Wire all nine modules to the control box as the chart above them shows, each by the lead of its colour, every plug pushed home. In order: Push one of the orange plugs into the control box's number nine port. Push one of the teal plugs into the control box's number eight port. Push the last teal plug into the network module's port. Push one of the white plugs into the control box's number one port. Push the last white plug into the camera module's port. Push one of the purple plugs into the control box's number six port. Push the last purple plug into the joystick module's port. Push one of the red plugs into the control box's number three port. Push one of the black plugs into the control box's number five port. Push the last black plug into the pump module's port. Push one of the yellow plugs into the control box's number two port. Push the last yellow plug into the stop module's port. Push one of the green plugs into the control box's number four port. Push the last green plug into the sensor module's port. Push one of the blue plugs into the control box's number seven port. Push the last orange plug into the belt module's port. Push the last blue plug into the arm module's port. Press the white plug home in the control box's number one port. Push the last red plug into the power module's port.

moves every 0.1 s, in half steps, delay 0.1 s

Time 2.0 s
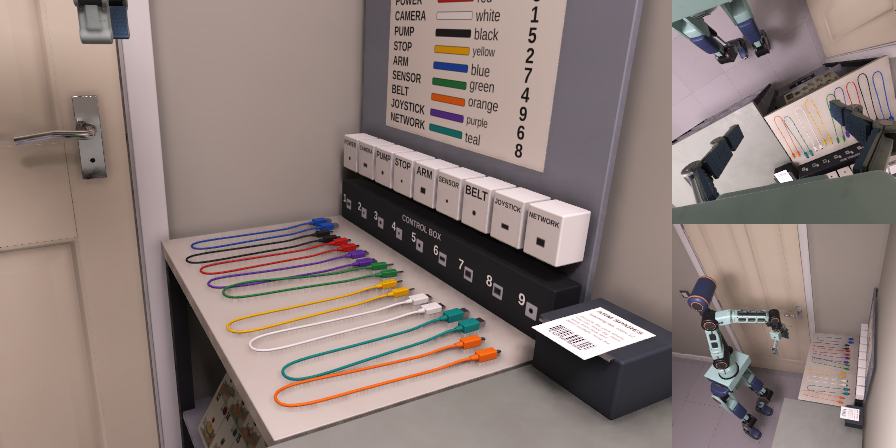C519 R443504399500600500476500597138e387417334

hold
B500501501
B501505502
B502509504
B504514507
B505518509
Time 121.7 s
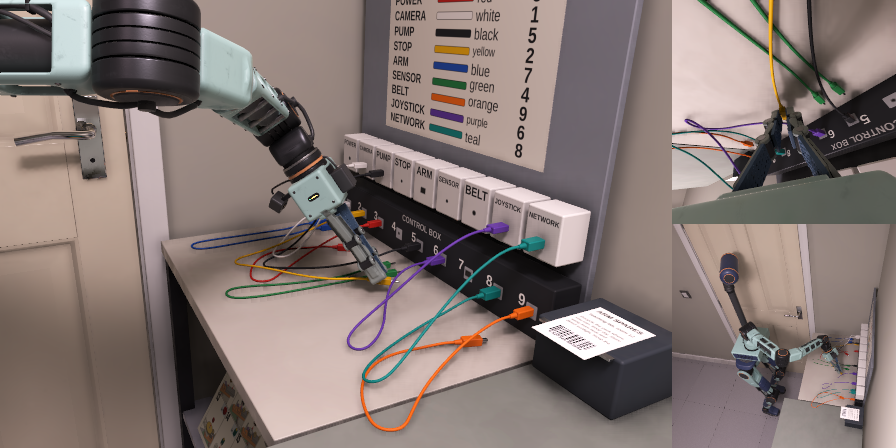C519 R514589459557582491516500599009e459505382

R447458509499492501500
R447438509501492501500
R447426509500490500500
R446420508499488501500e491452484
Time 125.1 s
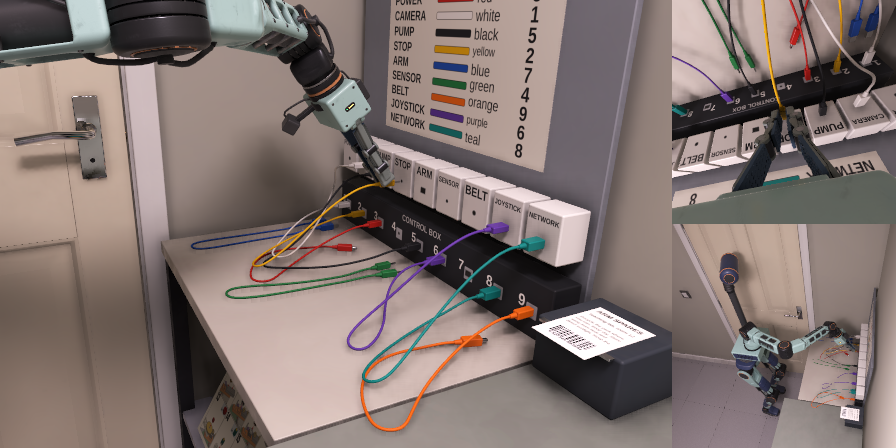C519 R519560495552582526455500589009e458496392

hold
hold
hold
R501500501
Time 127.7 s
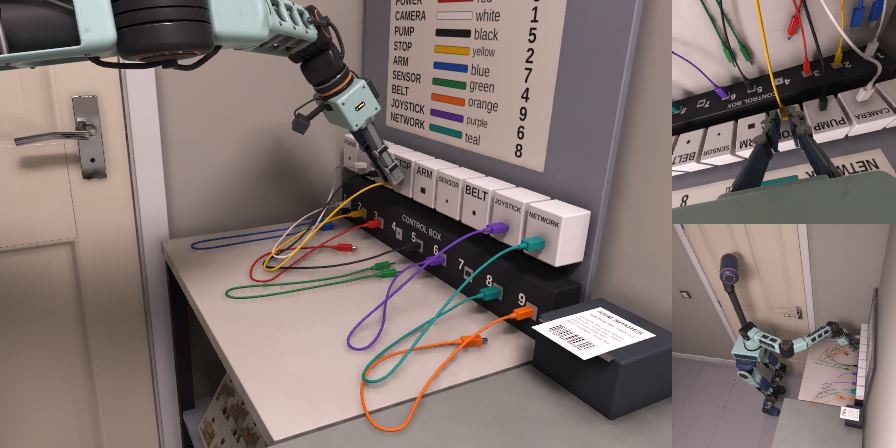C519 R523560497551582526455499589018e459497395

hold
hold
R492490497
R481480490497498500500
R459474480
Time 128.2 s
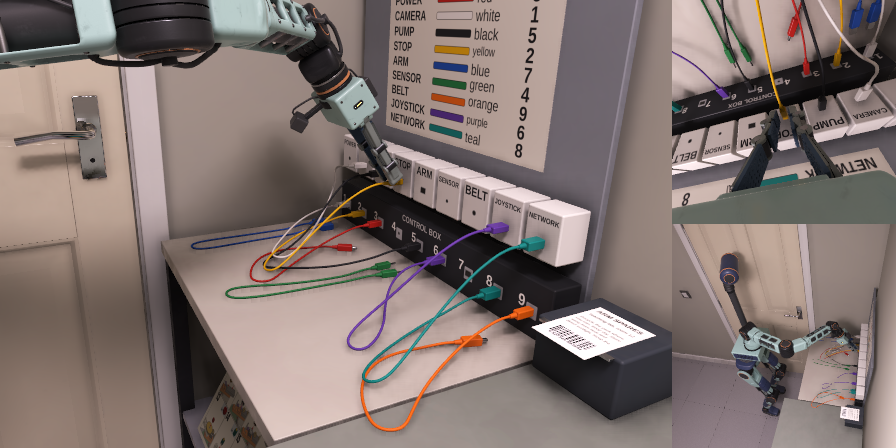C519 R522559497551582526455500589018e458496395

R437476471e496476456
R422484460e494480442
R419500454501498501482e492484440
R436524452500496503500e494498442
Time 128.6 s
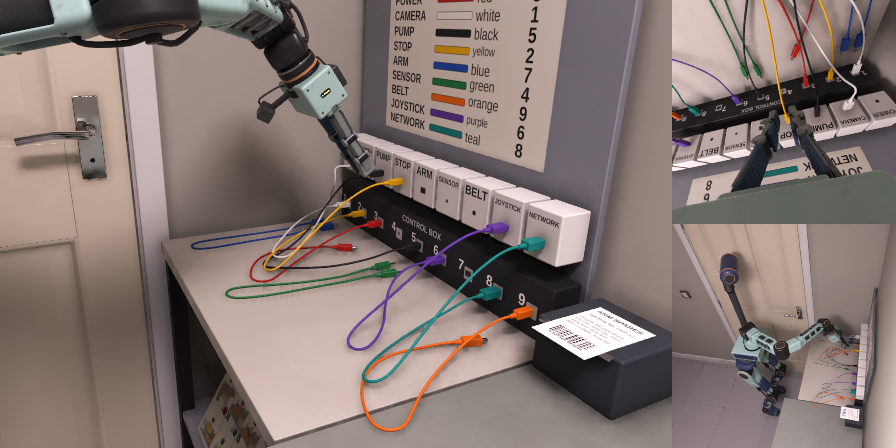C519 R508555489552581526454501589018e457491386

R462546451e496514450
R491570460499496501500e500534460
R512584468499496501500
R529584488
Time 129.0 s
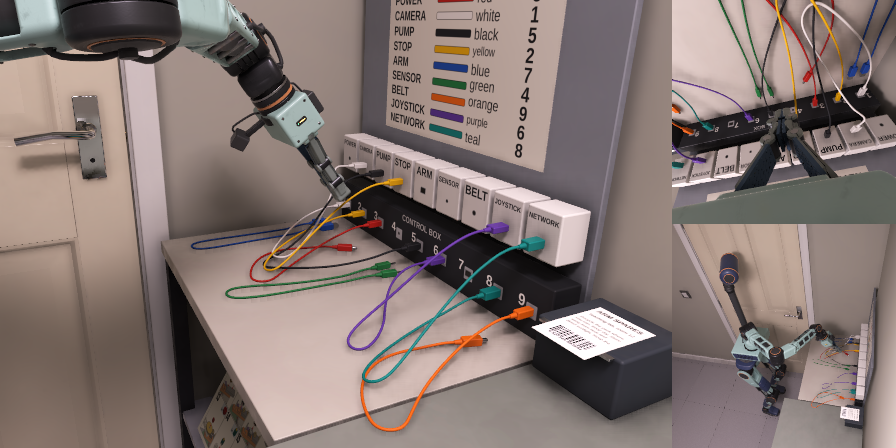C519 R501566480551582527452501587000e456494374

R538578507500498500500
R540574518e508550525
R541568520500500500518
R538554509
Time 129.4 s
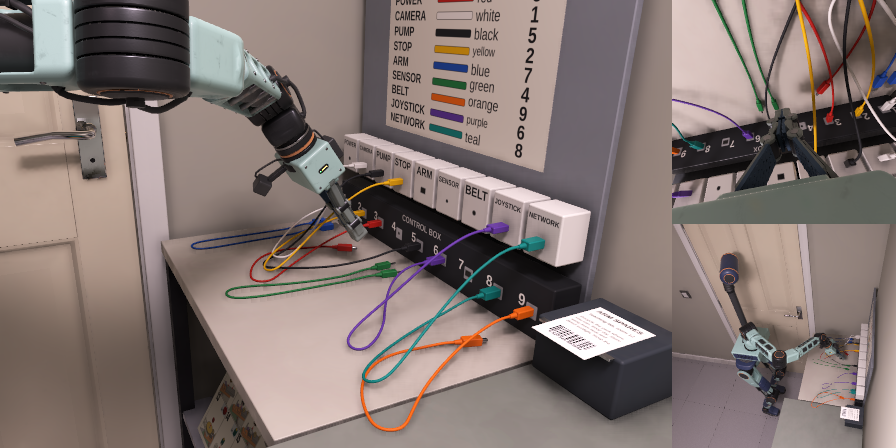C519 R510583481550582528451501587000e458504377

R531538499
R520518490
R512504489
R505500490e499508493
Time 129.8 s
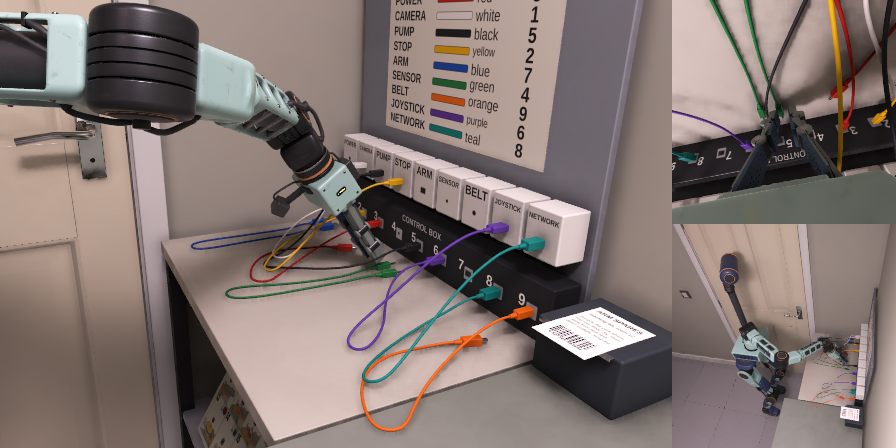C519 R516590481550582528451501587018e459509379

hold
hold
R501500499
hold
hold
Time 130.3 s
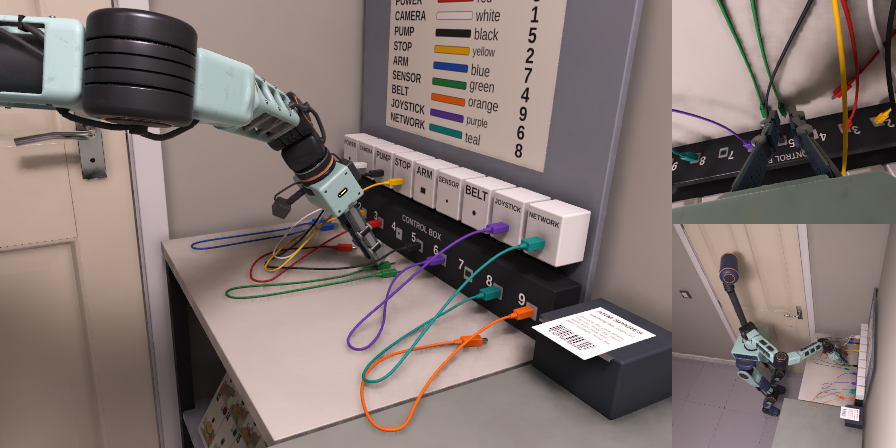C519 R516590480550582528451501587018e458510378

hold
R506506500
R511512501
R510516502501502501500
R505516503
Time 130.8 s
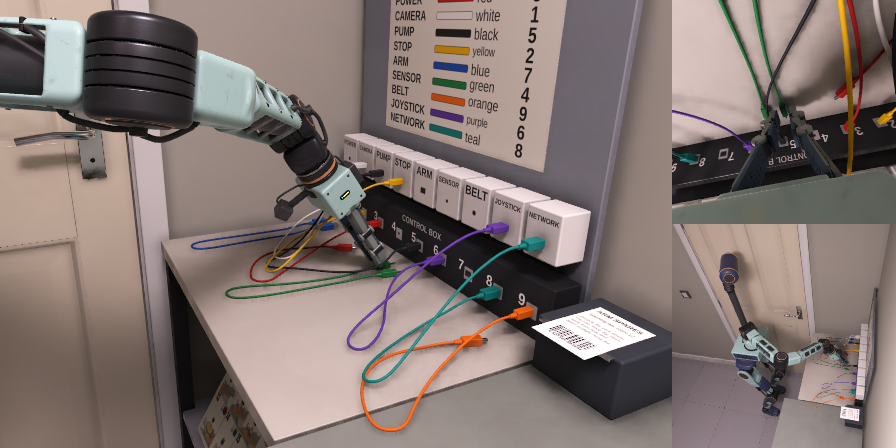C519 R517592480550582528451501587017e458511379

R501512501
hold
hold
R500502500500500500482
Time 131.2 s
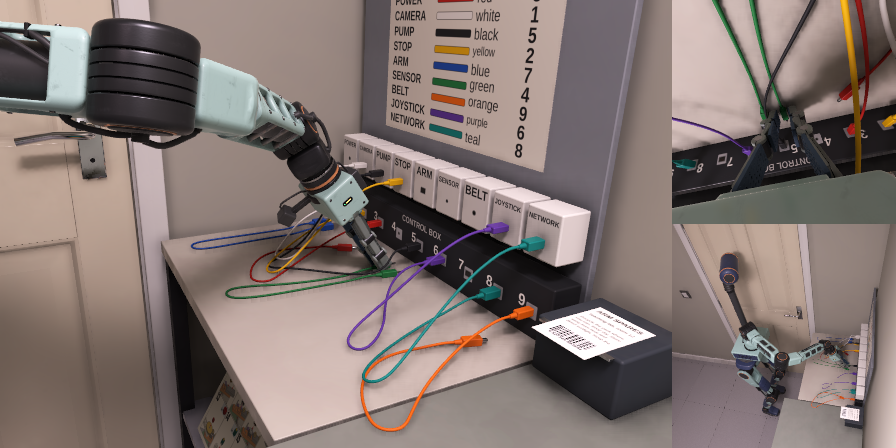C519 R518594480550582528451500587017e458512379

hold
R500500500
hold
hold
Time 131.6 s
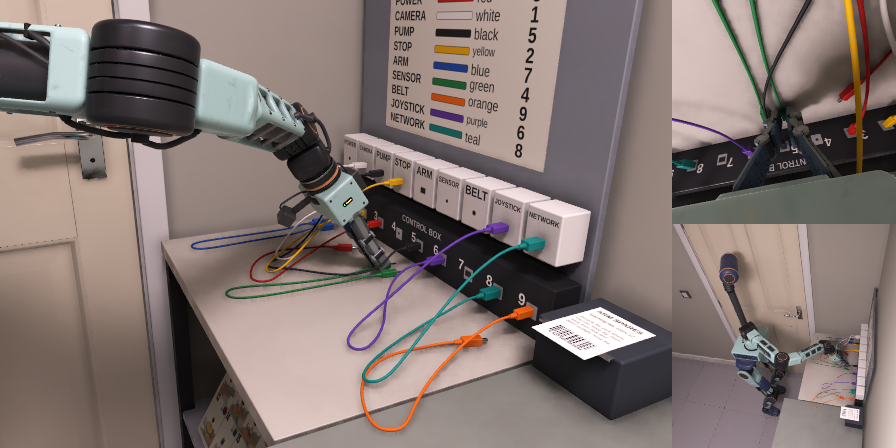C519 R518594480550582528451500587010e458512379

hold
R497492500
R493484501
R483474507
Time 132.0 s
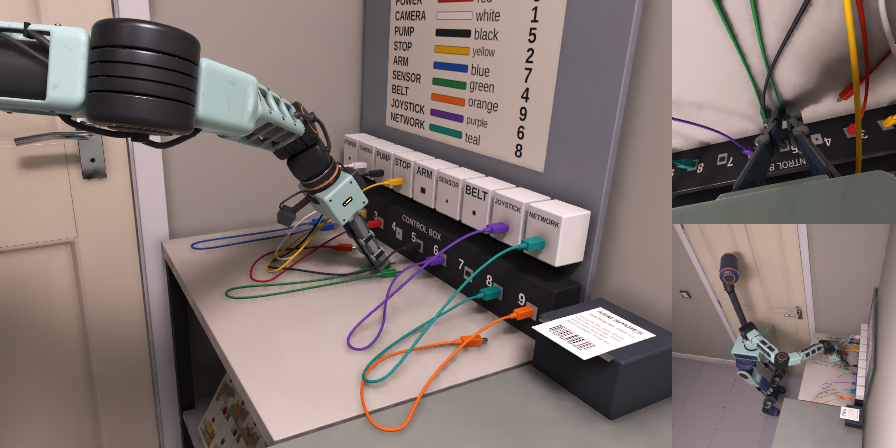C519 R518593480550582528451500587009e458511379

R472466511
R463450503e498474489
R458440492500502500500e496470477
R464446486
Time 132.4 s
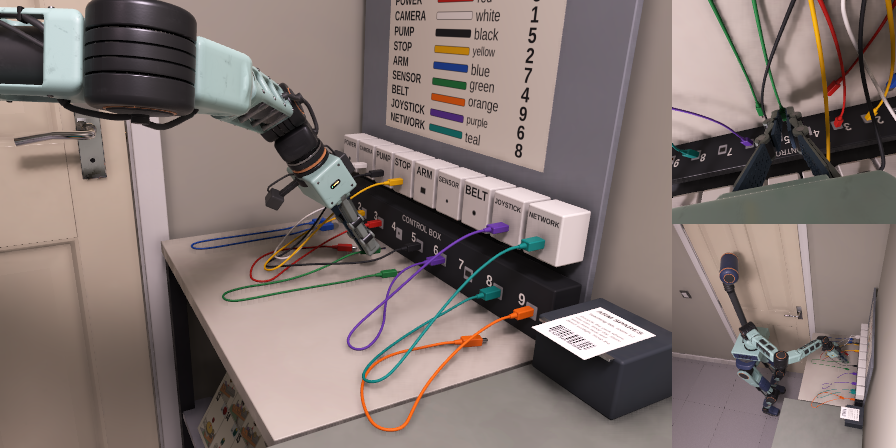C519 R512586482550582528451500587009e458507378

R475462487
R488480492
R497492497
hold
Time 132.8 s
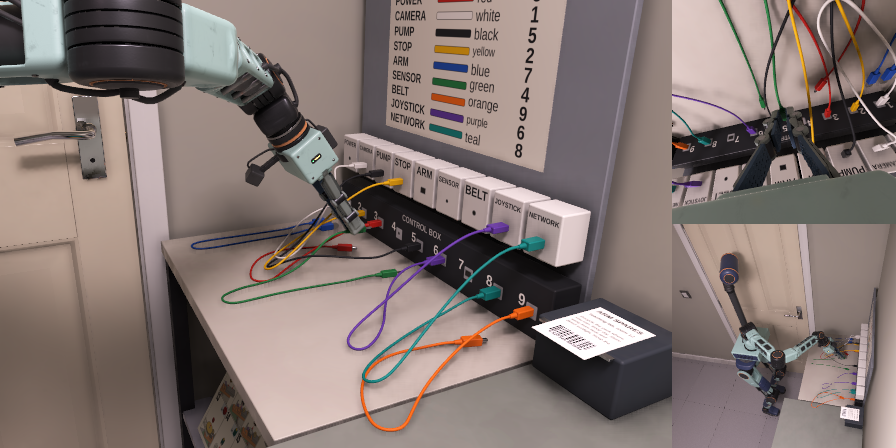C519 R506577479550582528452500588009e457501374

hold
hold
R500488500
R504476502500502500500
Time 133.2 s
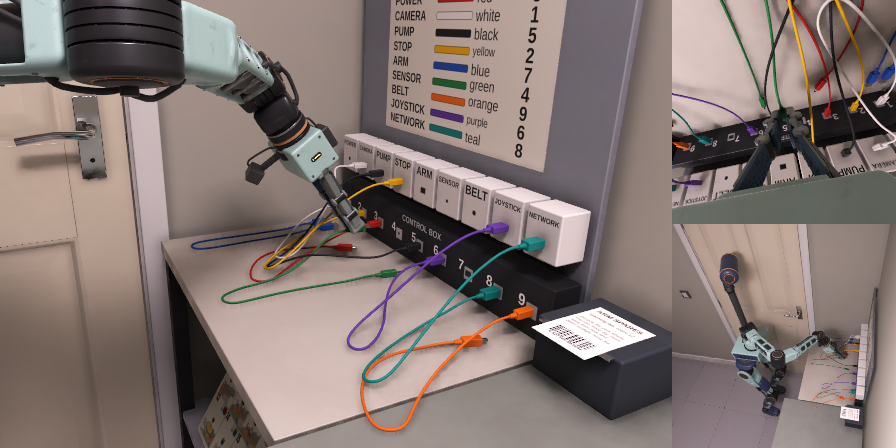C519 R506576479550582528452500588009e457501374

R519472510
R536480516499504501500
R547506523500504500500e507514532
R549536526e509534540
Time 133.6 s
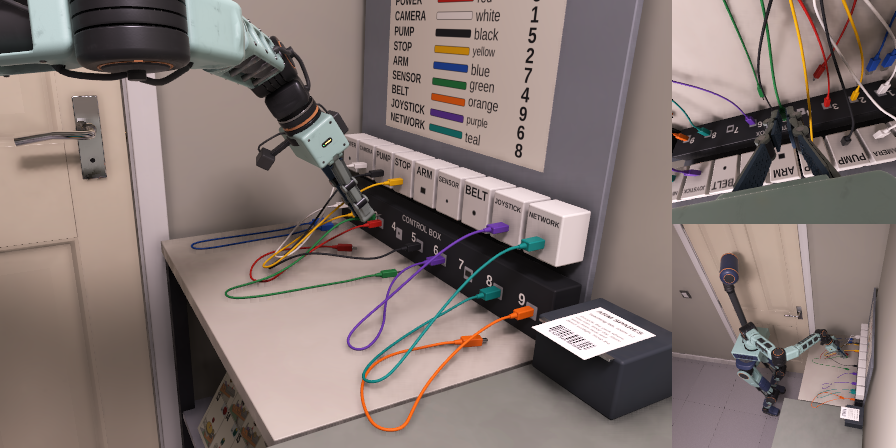C519 R512572481550582526454500589009e458498377

R541550525500502497500e506538534
R525550526
R505536530
R494524532
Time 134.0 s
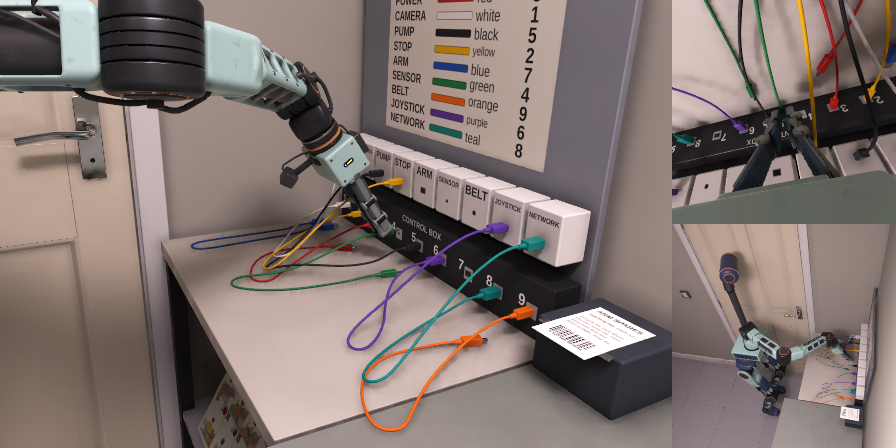C519 R519581487551582525455500589009e459505386

R494516532
R497512530
R502508520
R506504510
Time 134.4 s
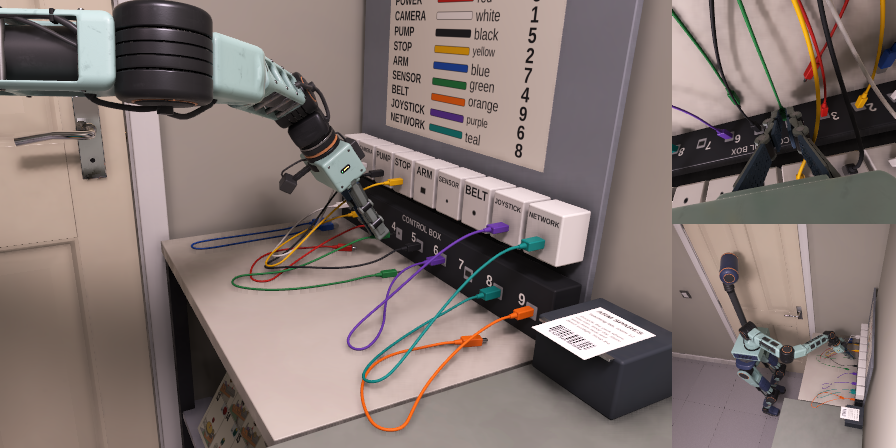C519 R518585494551582525455500589009e459507393

R505502506
R503502503
hold
hold
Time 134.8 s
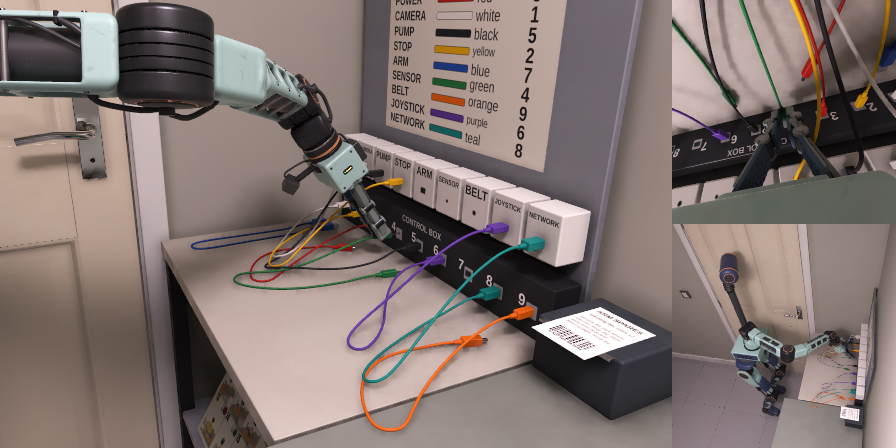C519 R519585495552582525455500589009e459508394

hold
R501500501
R505502503
R507502505e503510503
R510500505500498500500
R514500507
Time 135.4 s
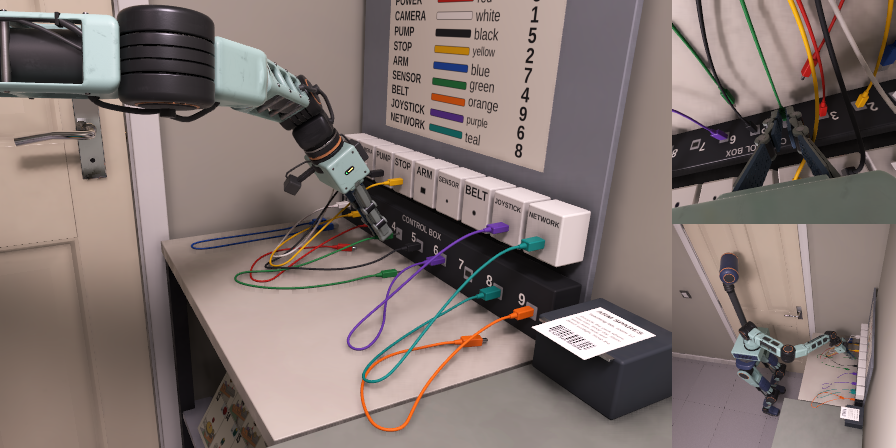C519 R520586496551582526455500589009e459509395

R517500507
R519502510
R518502508
R519500510
